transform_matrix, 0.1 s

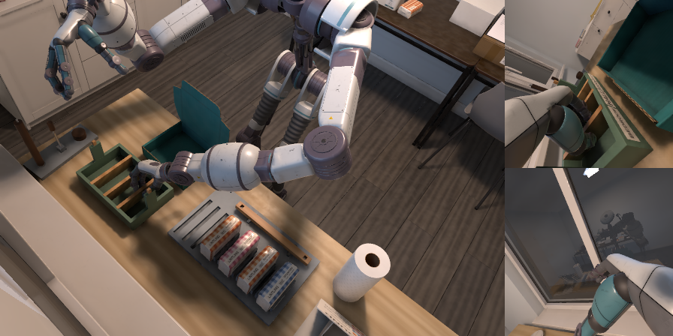R 819 -56 589, 9 82 -56, 99 -2 13, 119, tips 21 -14 152, 30 130 154, 6 130 155. L 764 -51 49, 45 -11 -89, 4 99 -10, 10, tips 21 -44 152, 33 -74 155, 9 -74 154. Camera 1156 614 1230, -51 -31 -81, -64 76 11
right matrix: -0.094 0.991 0.094 0.819 0.568 -0.025 0.823 -0.056 0.818 0.131 -0.560 0.589; gripper: 0.119; thumb: 0.021 -0.014 0.152; index: 0.030 0.130 0.154; middle: 0.006 0.130 0.155
left matrix: -0.894 0.038 0.447 0.764 -0.011 0.994 -0.107 -0.051 -0.449 -0.101 -0.888 0.049; gripper: 0.010; thumb: 0.021 -0.044 0.152; index: 0.033 -0.074 0.155; middle: 0.009 -0.074 0.154

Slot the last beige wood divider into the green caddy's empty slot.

right matrix: -0.094 0.991 0.094 0.819 0.567 -0.024 0.823 -0.057 0.818 0.131 -0.560 0.589
left matrix: -0.894 0.038 0.447 0.764 -0.011 0.994 -0.107 -0.051 -0.449 -0.101 -0.888 0.048; gripper: 0.012; thumb: 0.021 -0.042 0.153; index: 0.033 -0.074 0.154; middle: 0.009 -0.075 0.154
